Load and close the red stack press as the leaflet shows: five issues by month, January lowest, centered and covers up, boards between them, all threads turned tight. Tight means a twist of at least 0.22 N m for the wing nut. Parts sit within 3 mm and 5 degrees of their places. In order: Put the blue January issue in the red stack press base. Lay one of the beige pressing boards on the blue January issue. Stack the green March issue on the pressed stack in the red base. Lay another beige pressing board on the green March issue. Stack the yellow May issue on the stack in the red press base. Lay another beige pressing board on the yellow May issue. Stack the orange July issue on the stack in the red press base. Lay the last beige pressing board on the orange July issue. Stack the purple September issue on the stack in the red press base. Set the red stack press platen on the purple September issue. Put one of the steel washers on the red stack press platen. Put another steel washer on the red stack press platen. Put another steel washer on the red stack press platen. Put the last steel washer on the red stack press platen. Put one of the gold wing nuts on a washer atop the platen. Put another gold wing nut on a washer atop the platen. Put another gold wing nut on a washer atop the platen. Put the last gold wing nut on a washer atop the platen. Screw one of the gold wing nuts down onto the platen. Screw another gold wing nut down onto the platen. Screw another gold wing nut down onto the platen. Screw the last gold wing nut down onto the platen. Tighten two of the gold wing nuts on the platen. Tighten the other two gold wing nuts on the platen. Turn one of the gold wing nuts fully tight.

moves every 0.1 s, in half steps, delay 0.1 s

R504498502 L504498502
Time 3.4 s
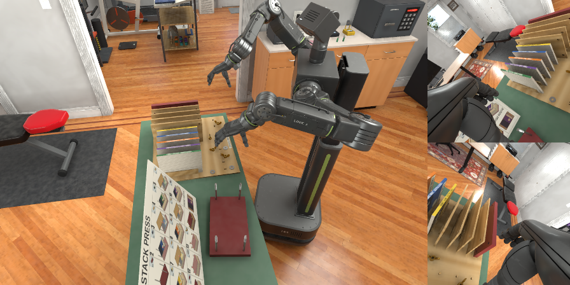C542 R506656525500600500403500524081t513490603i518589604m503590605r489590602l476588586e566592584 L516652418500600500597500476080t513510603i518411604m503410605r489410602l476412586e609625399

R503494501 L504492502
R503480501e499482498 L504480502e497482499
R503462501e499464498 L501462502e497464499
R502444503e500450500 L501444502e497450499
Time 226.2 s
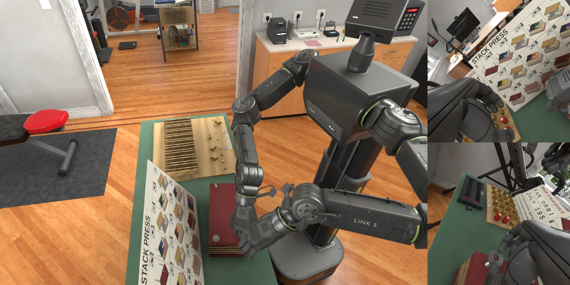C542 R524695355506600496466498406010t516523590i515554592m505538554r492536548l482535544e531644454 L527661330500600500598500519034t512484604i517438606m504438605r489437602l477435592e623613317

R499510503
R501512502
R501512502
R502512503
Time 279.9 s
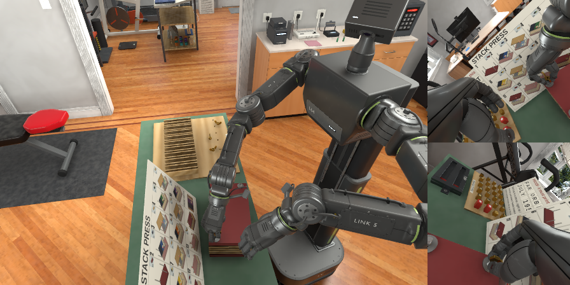C542 R502694355500600500467500406004t512530604i520542605m505551605r491536547l482535543e534639447 L527661330500600500598500519034t512484604i517438606m504438605r489437602l477435592e623613317

hold
hold
hold
hold
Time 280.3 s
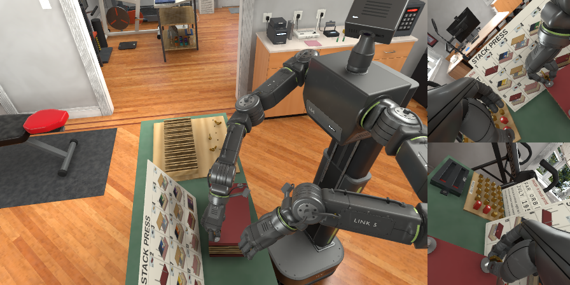C542 R502693355500600500467500406004t512530604i520542605m505551605r491536547l482535543e534638447 L527661330500600500598500519034t512484604i517438606m504438605r489437602l477435592e623613317

hold
R505500504501500504500
R507500503501500509500
R509500499502500513500
R509502499500500514500
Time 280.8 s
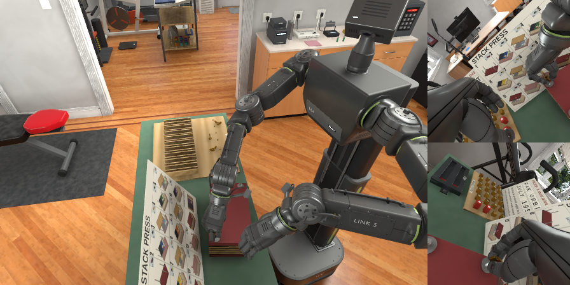C542 R502693355497600500467499406004t512530604i520542605m505551605r491536547l482535543e534638447 L527661330500600500598500519034t512484604i517438606m504438605r489437602l477435592e623613317

R507504500500500512500i500499500
R504508502
R502508503
R502510503
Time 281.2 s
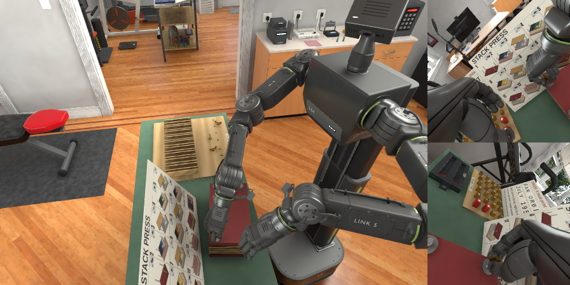C542 R502694354491600501467498406004t513530604i520542605m505551605r491536547l482535543e534639447 L527661330500600500598500519034t512484604i517438606m504438605r489437602l477435592e623613317

R502510503
R502510503
R502510503
hold
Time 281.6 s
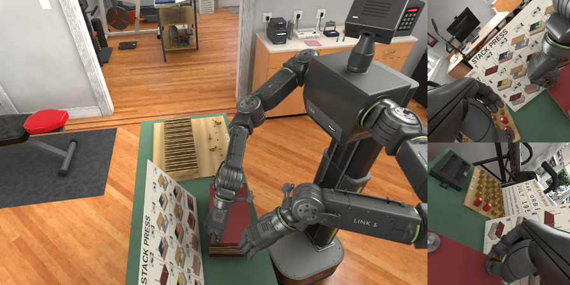C542 R502696354491600501467498406004t513530604i520542605m505551605r491536547l482535543e534640447 L527661330500600500598500519034t512484604i517438606m504438605r489437602l477435592e623613317

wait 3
Rt500504499m500497499
Rt499500500i500499500m500499500
Rt500499500i500501500m500501500
Rt500498500i500502500m500502500
Ri500504500
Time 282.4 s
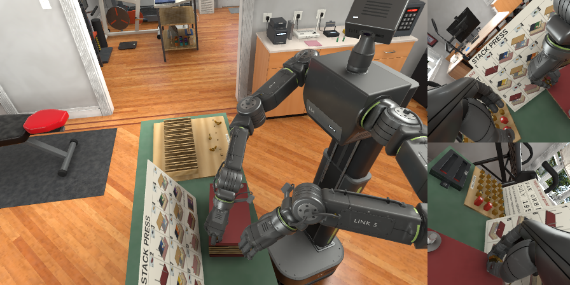C542 R502697354491600501467498406006t513529604i520542605m506552605r491536547l482535543e535640446 L527661330500600500598500519034t512484604i517438606m504438605r489437602l477435592e623613317

Ri500502500
hold
Rm500498500
Rt500495500i500506500m500503500r500499501l500500501
R503496505t500493500i500512500m500504500
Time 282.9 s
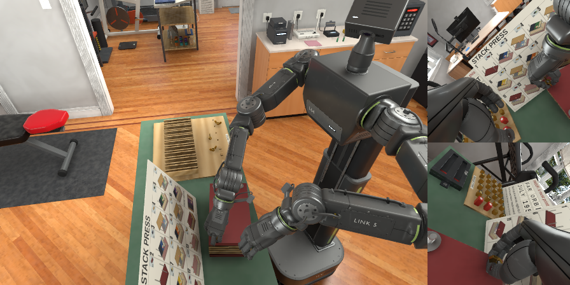C542 R502697354490600501467498406009t513527604i520545605m506553605r491536547l482535543e535640446 L527661330500600500598500519034t512484604i517438606m504438605r489437602l477435592e623613317

R502488506r500500504l500498504
R502476511t500498500r500499503l500499503
R502458525500496500500r500499506l501498505
R500442550500494500500i500501500
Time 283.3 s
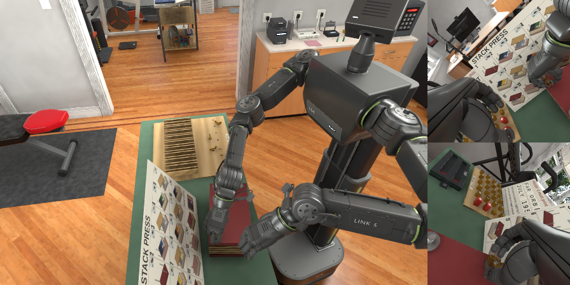C542 R502695354490600501467498406023t513521604i520556605m506557605r491535550l481534546e534640447 L527661330500600500598500519034t512484604i517438606m504438605r489437602l477435592e623613317

R496442589502488499500r500499504l501499503e435478598
R492452627501482497500r500500502e429482632
R493468657502478496500l500500501e436490659
R492484677501476494500r500500501e452498672
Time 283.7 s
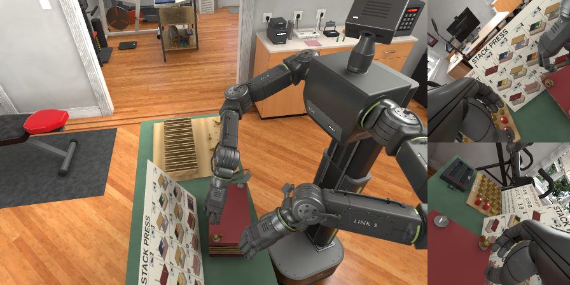C542 R501686370490600500474498403023t513522604i520557605m506557605r492534555l482532549e524636463 L527661330500600501598500519034t512484604i517438606m504438605r489437602l477435592e623613317

R493492684501474494500e471498674
R492498685501474494500e489496674
R492500685503474493500
R490502686503474493500
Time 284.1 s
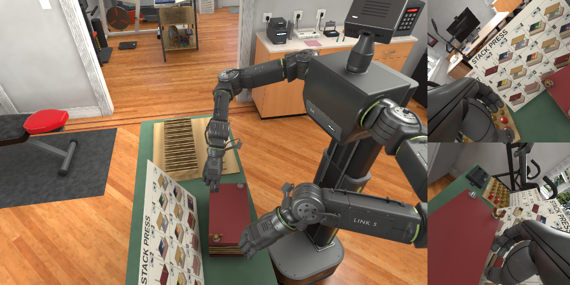C542 R500685400492600499488498401023t513522604i520557605m506557605r492534556l482532550e518636494 L527661331500600500598500519034t512484604i517438606m504438605r489437602l477435592e623613317

R492508685503474493500
R492520682503474493500
R492536677503474493500
R491552673502474496500e557498609
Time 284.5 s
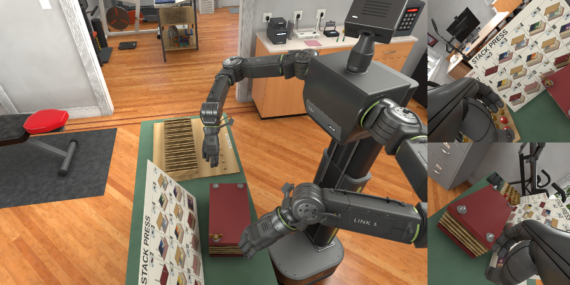C542 R499687431495600499503499400023t513522604i520557605m506557605r492534556l482532550e523635521 L527661331500600500598500519034t512484604i517438606m504438605r489437602l477435592e623613317

R490564671502476496500e560500595
R489572670502476496500e556500578
R490574664501478494500e550502563
R492574653502478496500
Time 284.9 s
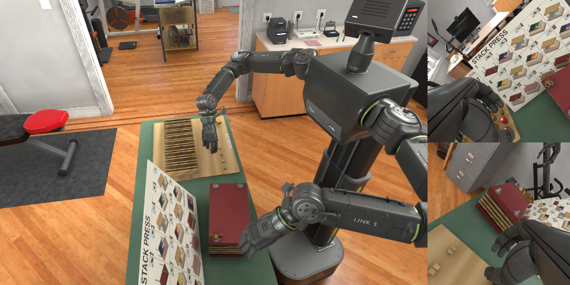C542 R497698460497600499518500402023t513522604i520557605m506557605r492534556l482532550e534635539 L527661331500600500598500519034t512484604i517438606m504438605r489437602l477435592e623613317

R495570635501482497500
R496564610501484497500
R498554580502488499500
R499540553502492499500
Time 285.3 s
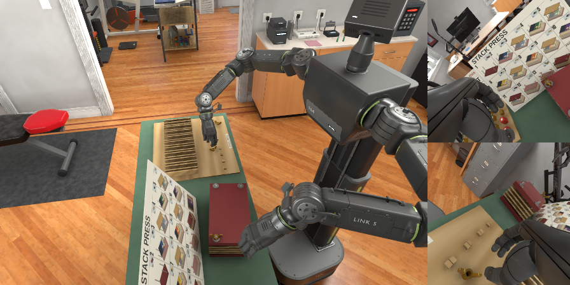C542 R496709482499600499528499404023t513522604i520557605m506557605r492534556l482532550e540636546 L527661331500600500598500519034t512484604i517438606m504438605r489437602l477435592e623613317

R501524531
hold
R502504506
R501500502
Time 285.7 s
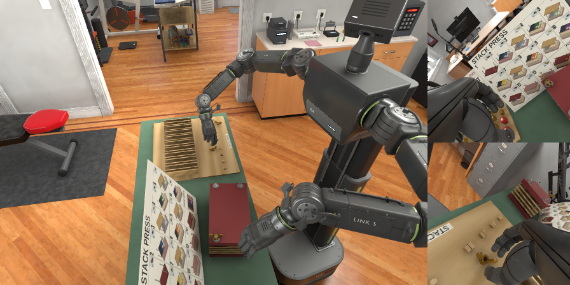C542 R496714488500600499531499405023t513522604i520557605m506557605r492534556l482532550e541637546 L527661331500600500598500519034t512484604i517438606m504438605r489437602l477435592e623613317

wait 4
R501498497
hold
R501500497
hold
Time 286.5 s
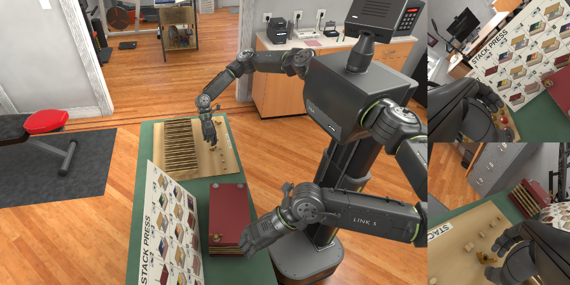C542 R496714487499600500531500405023t513522604i520557605m506557605r492534556l482532550e541638546 L527661331500600500598500519034t512484604i517438606m504438605r489437602l477435592e623613317

hold
hold
R505504497t500501500i500499500m500499500
R509512492t500504499m500498499r500500499
R511524488502500499500t500502500i500498500m500498500r500501500
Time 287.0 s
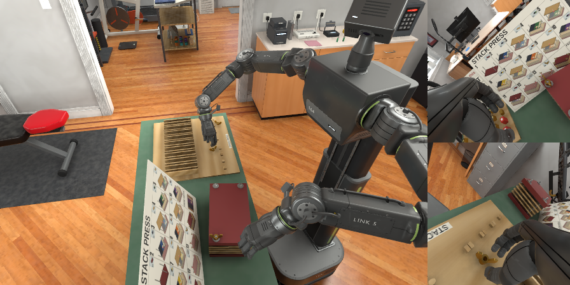C542 R496715487499600500531500405022t513522604i520557605m506556605r492534556l482532550e541638546 L527661331500600500598500519034t512484604i517438606m504438605r489437602l477435592e623613317

R512532485t500503500r500500499
R510536489t500507498i499496499m499497499r500500498l500501498
R507534496t499502500i500496500m500497500r500500501l501500500
R504526499t499502500i500496500m500496500r500500501l500500501
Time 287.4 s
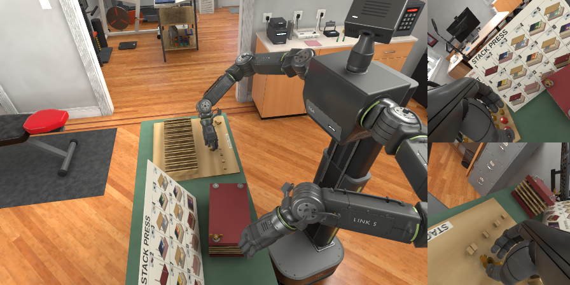C542 R497720485500600500531500405014t513528603i519554605m505554604r492534554l482533549e540640544 L527661331500600500598500519034t512484604i517438606m504438605r489437602l477435592e623613317

R503516501m500497501
Rt500500501i500496501m500496501
Rt500498500i500496500m500501500
Ri500495500
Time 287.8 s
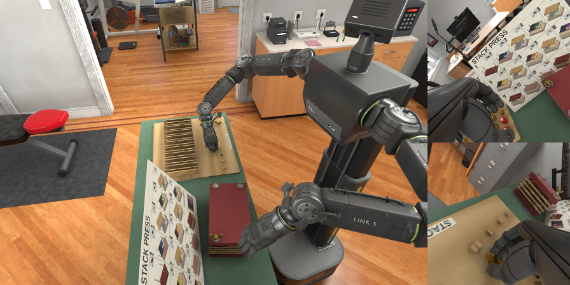C542 R497723485500600500531500405011t512527604i520550606m505551606r492534556l482533550e540642543 L527661331500600500598500519034t512484604i517438606m504438605r489437602l477435592e623613317

R501500502t500498500i500493499
Rt500502500i500499500m500498500
Rt501507499i499498499m500496499r500500499l501500499
Rt501508498i499498498r500500497l501500498
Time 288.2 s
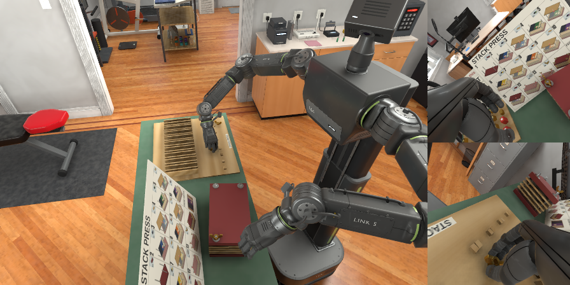C542 R497723485500600500531500405011t512525604i520546606m505551605r492534556l482533550e540642543 L527661331500600500598500519034t512484604i517438606m504438605r489437602l477435592e623613317

Rt501507498i499496498m500496498
R502494499t501508498i499495498m500495498l501500498
R502488499t501509498r500500498l501500498
R503474501t501510497i499495498r500500498
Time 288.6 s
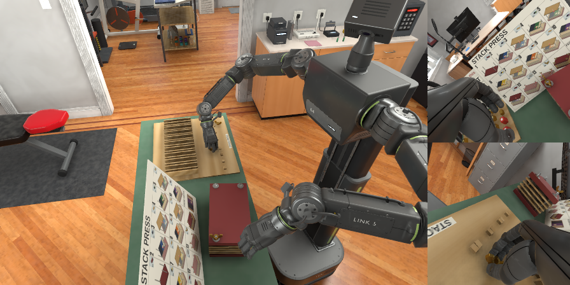C542 R497723485500600500531500405009t513527604i520546605m506550605r492534553l483533548e540642543 L527661331500600500598500519034t512484604i517438606m504438605r489437602l477435592e623613317

R501464502r500500498l500500498
R503460501m499495498r500500498l500500498
R503464501r500500498
R503474501
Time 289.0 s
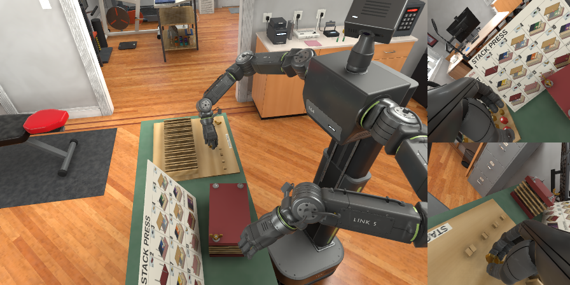C542 R497717485500600500531500405008t513527604i520546605m505550605r492534550l483533546e541640544 L527661331500600500598500519034t512484604i517438606m504438605r489437602l477435592e623613317

Rt500509497r500501498l500501498e494490499
hold
hold
hold
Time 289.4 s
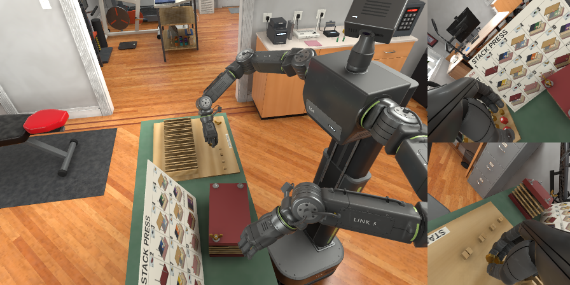C542 R497715485500600500531500405008t512527604i520546605m505550605r492534548l482534544e541638545 L527661331500600500598500519034t512484604i517438606m504438605r489437602l477435592e623613317

Ri499496499r500501499l500501499
R505492492
R507478478
R512460452
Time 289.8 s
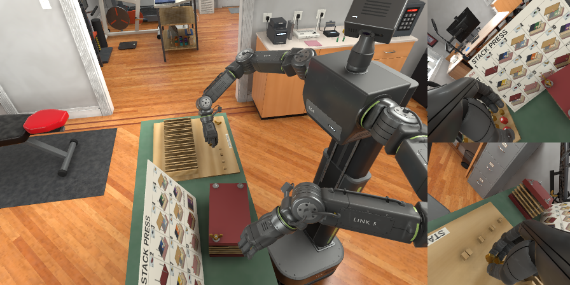C542 R498714484500600500531500405008t512527604i520546605m505550605r492535547l482535543e540638545 L527661331500600500598500519034t512484604i517438606m504438605r489437602l477435592e623613317

R519440419500502500500
R526428390
R532422367500504500500
R536422357498504501500e453492447
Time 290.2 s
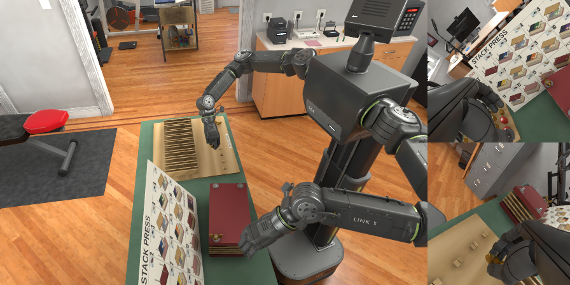C542 R500704470500600501530501405008t512527604i520546605m505550605r492535547l482535543e538636543 L527661331500600500598500519034t512484604i517438606m504438605r489437602l477435592e623613317

R537424352498504501500
R536426350497504499500
R538432349499504498500r499501499
R538442346498506501500t501511497i499495498m500494498
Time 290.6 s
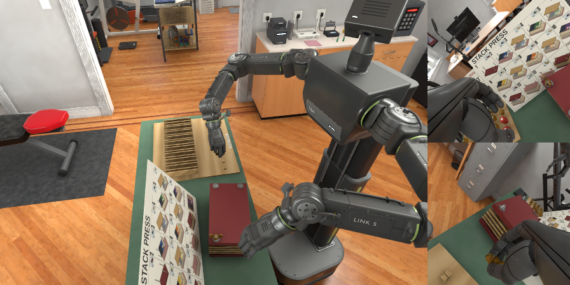C542 R506692444500600501528501404008t512527604i520546605m505550605r492535547l482535543e530635533 L527661331500600500598500519034t512484604i517438606m504438605r489437602l477435592e623613317

R539458343498506501500t501512496i499494497m500493497e450500380
R539474341t501514496e457502368
R540486338497504499500m500492497e466504357
R542494337498506501500e479506351
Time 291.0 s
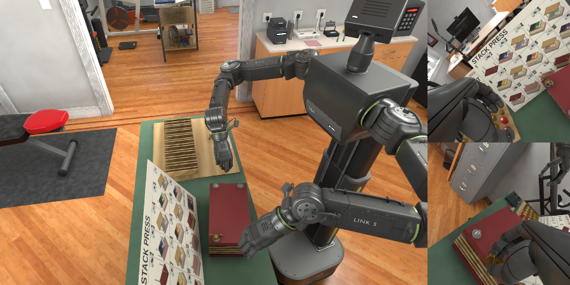C542 R512685416500600501525501403007t512528604i520545604m505550605r491536547l482535543e521635513 L527661331500600500598500519034t512484604i517438606m504438605r489437602l477435592e623613317

R542498337498506501500e492506345
R542498337498506501500e506504341
R540498335e522502340
R539502341497506502500
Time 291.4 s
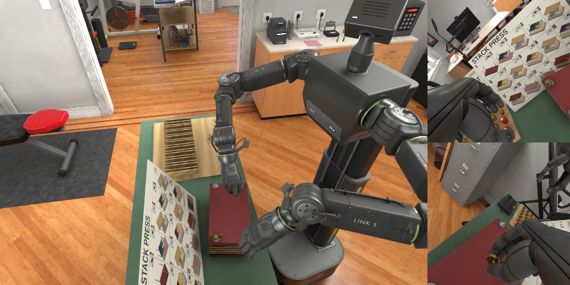C542 R518685387501600501522501402007t512528604i520545604m506550605r491536547l482535543e518636487 L527661330500600500598500519034t512484604i517438606m504438605r489437602l477435592e623613317

R537508352
R531518375497504502500
R525528403498504501500i499496499m499491496
R517534434
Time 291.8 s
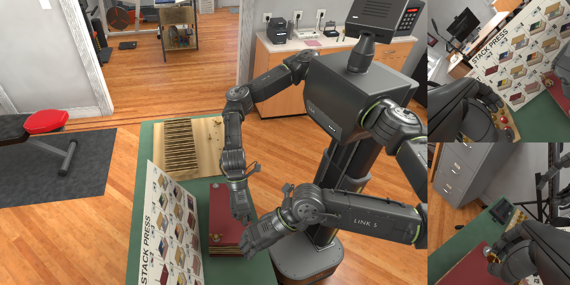C542 R524686362500600501520501402007t512528604i520545604m506550606r491536547l482535543e525637461 L527661330500600500598500519034t512484604i517438606m504438605r489437602l477435592e623613317

R511532462
R505524482
hold
hold
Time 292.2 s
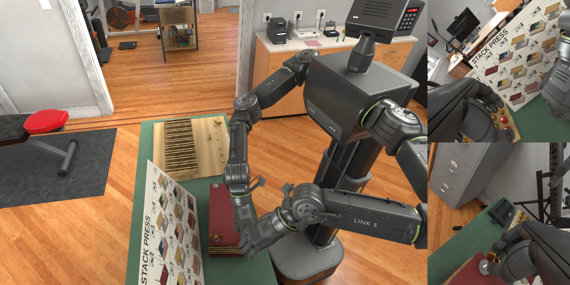C542 R526691355500600501519501402006t512529604i520545605m505550606r491536547l482535543e532639450 L527661330500600500598500519034t512484604i517438606m504438605r489437602l477435592e623613317

R501500502
R501500502498500501500
Rm499490495
hold
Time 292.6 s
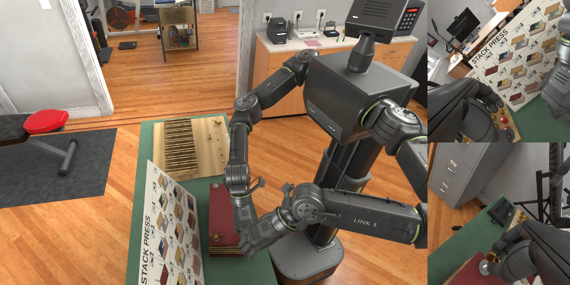C542 R526692354500600500519500402006t512529604i520545605m505550606r491536547l482535543e532639450 L527661330500600500598500519034t512484604i517438606m504438605r489437602l477435592e623613317

hold
hold
R502496506
R500496507
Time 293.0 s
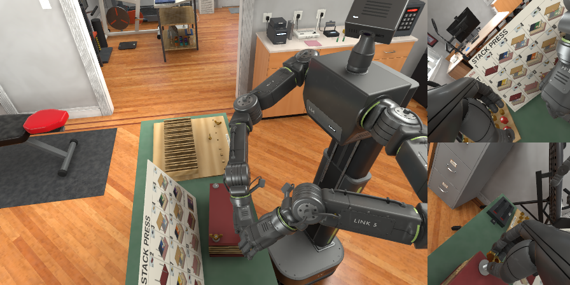C542 R525692354500600500519500402006t513529604i520545605m504550605r491536547l482535543e532639450 L527661330500600500598500519034t512484604i517438606m504438605r489437602l477435592e623613317

hold
R502498506
hold
hold
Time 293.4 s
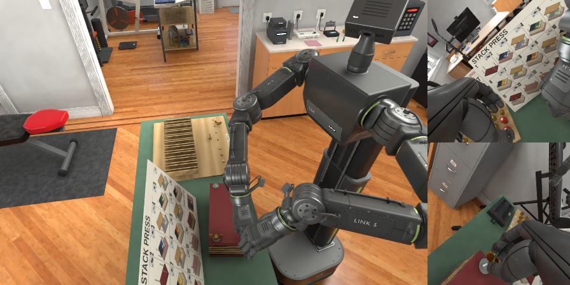C542 R525692355500600500519500402006t513529604i520545605m504550605r491536547l482535543e532639450 L527661330500600500598500519034t512484604i517438606m504438605r489437602l477435592e623613317

hold
R502500503t499512496
R502502503
R502506503
R502508503
R502508503
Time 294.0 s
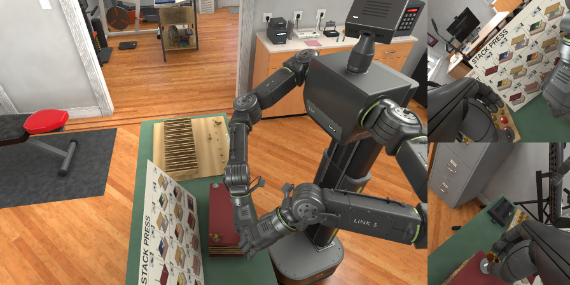C542 R525693355500600500519500402006t512529604i520545605m504550605r491536547l482535543e532640450 L527661330500600500598500519034t512484604i517438606m504438605r489437602l477435592e623613317

R502508503
R501508504
R501510504
R502510503
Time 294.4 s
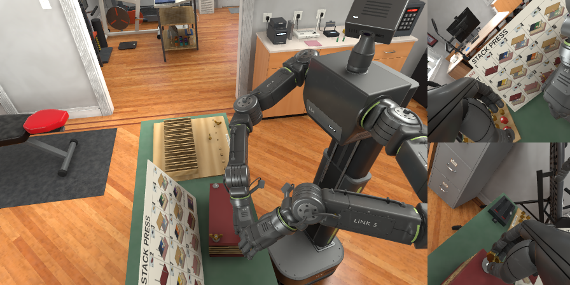C542 R525694355500600500519500402006t512529604i520545605m504550605r491536547l482535543e532641450 L527661330500600500598500519034t512484604i517438606m504438605r489437602l477435592e623613317

R502508503
R502506503
hold
hold
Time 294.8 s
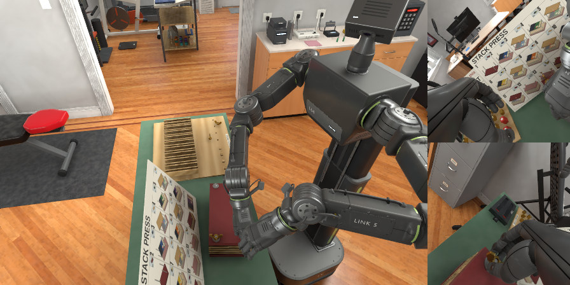C542 R525696355500600500519500402006t512529604i520545605m504550605r491536547l482535543e533642450 L527661330500600500598500519034t512484604i517438606m504438605r489437602l477435592e623613317

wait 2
Rt499506498i499499500m500495498
Rt500499500i500499500m500499500
Ri500501500m500501500
R501496504t500498500i500502500m500501500
R502490506t500498500i500503500m500502500
R500478507500502500500t500497500i500503500m500503500
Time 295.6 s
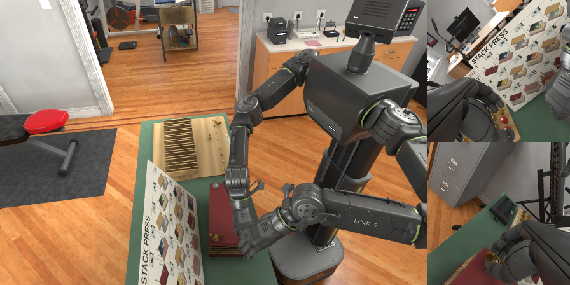C542 R525696355500600500519500402010t512527604i520547605m504552606r491536547l482535543e533642450 L527661330500600500598500519034t512484604i517438606m504438605r489437602l477435592e623613317

R499464520500506500500t500495500i501510500m500506499r500499503l500500502e477476520
R494448542500512500500i500509500l500499502
R487444575500520500500m501503500r500498506l501498505
R479450611500530500500m501500500l500499503
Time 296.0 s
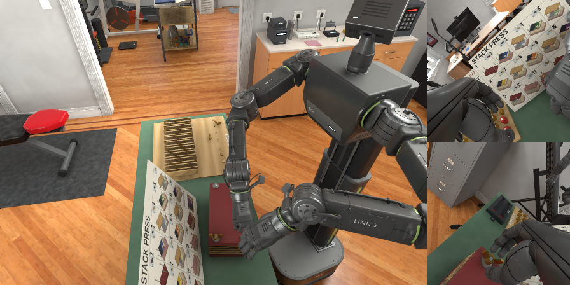C542 R525690359499600500514500401022t512522604i521556605m504558605r491535549l482534544e529639454 L527661330500600501598500519034t512484604i517438606m504438605r489437602l477435592e623613317

R473466642502538499500r500500503
R470480663502544499500r500500502l500500501
R468492671501548497500r500500502l500500501
R468498674501550497500i499500500e486496665
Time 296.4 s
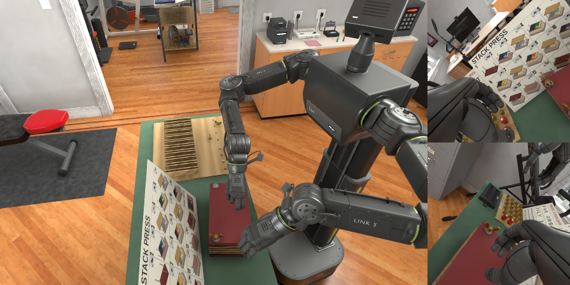C542 R520684382499600500491500400023t512521604i521557605m505557605r491534553l482533548e519635477 L527661331500600500598500519034t512484604i517438606m504438605r489437602l477435592e623613317

R468500674502550499500l501500501e501494659
R468500674502550499500r500500501l501500501e516490659
R469500676502550499500l501500501
R467500677502548499500l500500501
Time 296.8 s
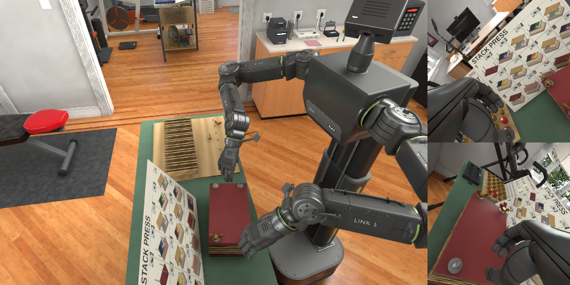C542 R514684412499600499462499407023t512521604i520557605m505557605r491534555l482533549e518634505 L527661330500600501598500519034t512484604i517438606m504438605r489437602l477435592e623613317

R468506674502548499500l500500501
R467514672502548499500
R467528669502548499500
R468542667503548498500
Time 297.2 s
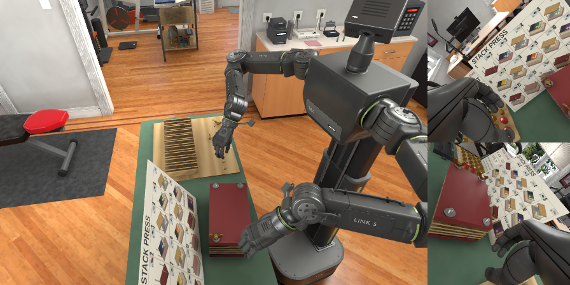C542 R509686441499600499438499422023t512521604i520557605m505557605r491534555l482533550e528632532 L527661331500600500598500519034t512484604i517438606m504438605r489437602l477435592e623613317

R468552664503548498500
R470558663502546499500
R470562663503546501500
R469562661503546501500
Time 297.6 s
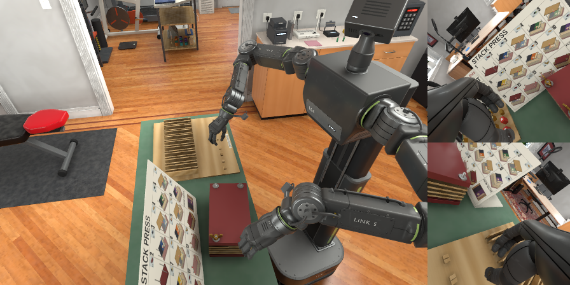C542 R503695469500600499418500442023t512521604i520557605m505557605r491534555l482533550e543630550 L527661331500600500598500519034t512484604i517438606m504438605r489437602l477435592e623613317

R471562653503544501500
R473560642500540500500
R479558621500534500500
R482552597501528502500
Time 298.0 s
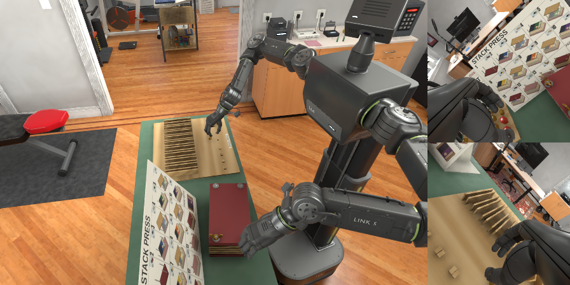C542 R498705495501600500406500465023t512521604i520557605m505557605r491534555l482533550e554625559 L527661331500600500598500519034t512484604i517438606m504438605r489437602l477435592e623613317

R489544571503520501500
R493534548503514501500
R497520528
R500510514500504500500
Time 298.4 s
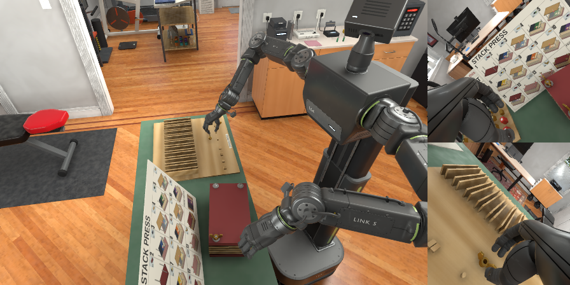C542 R496713507501600500403501476023t512521604i520557605m505557605r491534555l482533550e557625560 L527661331500600500598500519034t512484604i517438606m504438605r489437602l477435592e623613317

hold
hold
R502498499
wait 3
R503500498
R502500496
